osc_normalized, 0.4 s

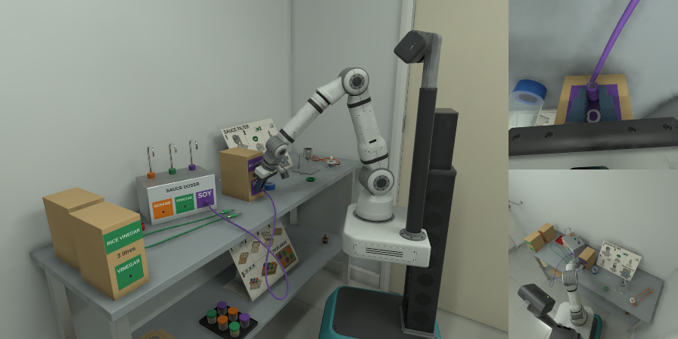R 528 89 873, 42 -23 -88, 36 93 -7, 15. Base. Camera 92 1397 1370, 32 -90 -29, -95 -32 -4

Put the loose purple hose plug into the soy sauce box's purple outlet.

[0.013, 0.006, -0.001, -0.228, 0.089, 0.006, 1.00, 0.000, 0.000, 0.000]
